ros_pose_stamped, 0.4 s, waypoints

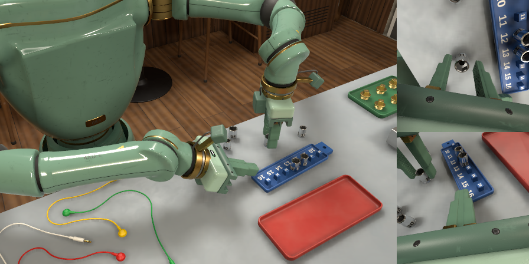R 631 156 24, 26 85 -46, 96 -29 0, 0. L 581 256 27, 0 0 -100, 85 -53 0, 36. Camera 1001 -233 575, -62 44 -65, 58 82 0
right_pose: {position: {x: 0.6306, y: 0.1558, z: 0.0240}, orientation: {x: -0.686, y: -0.508, z: -0.421, w: 0.308}}
right_gripper: {position: 0.0000}
left_pose: {position: {x: 0.5807, y: 0.2562, z: 0.0269}, orientation: {x: 0.876, y: 0.483, z: 0.000, w: 0.001}}
left_gripper: {position: 0.0355}

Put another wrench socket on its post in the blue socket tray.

right_pose: {position: {x: 0.6311, y: 0.1552, z: 0.0194}, orientation: {x: -0.689, y: -0.508, z: -0.416, w: 0.306}}
left_pose: {position: {x: 0.5805, y: 0.2571, z: 0.0268}, orientation: {x: 0.876, y: 0.483, z: 0.000, w: 0.001}}
left_gripper: {position: 0.0000}
